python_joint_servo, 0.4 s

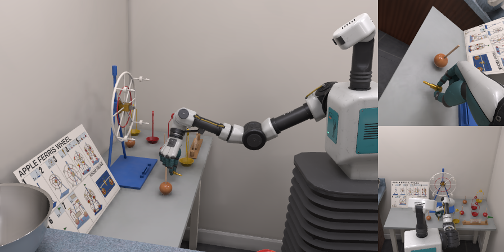R joints 56 9 57 41 -94 -66, 641 -214 49, 0 0 -100, 39 92 0, 4, tips 15 33 124, 16 60 126, 7 44 63, -10 42 57, -22 41 51. Torso joints 258. Base. Camera 604 1148 738, -2 -94 -34, -100 0 4
arm.servo_j([0.984, 0.157, 1.001, 0.713, -1.637, -1.146])
arm.gripper.move(0.004)
arm.move_thumb(0.015, 0.033, 0.124)
arm.move_index(0.016, 0.060, 0.126)
arm.move_middle(0.007, 0.044, 0.063)
arm.move_ring(-0.010, 0.042, 0.057)
arm.move_little(-0.022, 0.041, 0.051)
torso.move(0.258)
base.move(0.000, 0.000, 0.000)

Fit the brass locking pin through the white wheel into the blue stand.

arm.servo_j([0.989, 0.160, 1.038, 0.719, -1.663, -1.130])
arm.gripper.move(0.000)
arm.move_thumb(0.016, 0.043, 0.121)
arm.move_index(0.018, 0.050, 0.123)
arm.move_middle(0.007, 0.045, 0.063)
arm.move_ring(-0.011, 0.042, 0.057)
arm.move_little(-0.021, 0.041, 0.051)
